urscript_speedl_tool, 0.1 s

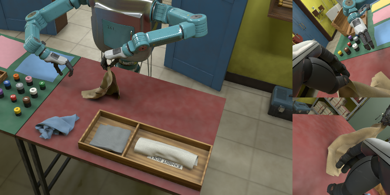R -359 1161 1323, 21 98 -3, 96 -21 -17, 35, tips 15 22 125, 21 72 126, 4 72 125. L -121 1027 1231, -23 97 10, 96 21 17, 0, tips 15 -45 121, 21 -53 124, 4 -55 124. Base. Camera 2025, 4 70 71, 100 -6 0

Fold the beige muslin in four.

speedl(in_tool([0.000, 0.000, 0.000, 0.00, 0.00, 0.00]), a=5) # right
rq_move(161) # right
set_thumb([0.000, 0.000, 0.000]) # right
set_index([0.000, 0.000, 0.000]) # right
set_middle([0.000, 0.000, 0.000]) # right
speedl(in_tool([0.001, -0.001, -0.003, 0.00, 0.00, 0.00]), a=5) # left
rq_move(255) # left
set_thumb([0.000, 0.000, 0.000]) # left
set_index([0.000, 0.000, 0.000]) # left
set_middle([0.000, 0.000, 0.000]) # left
set_base([0.000, 0.000, 0.00])
